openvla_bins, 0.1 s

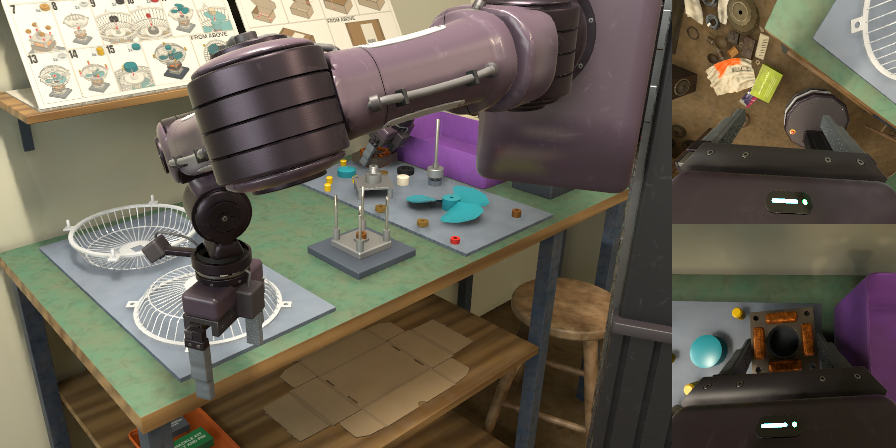R 106 -177 1772, -38 63 68, 69 -30 66, 85. L -131 170 842, 1 91 41, 38 -38 84, 110. Base. Camera 589, -1 -91 -41

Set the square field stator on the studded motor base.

128 124 125 128 128 128 173 128 128 128 128 128 128 255 128 128 128
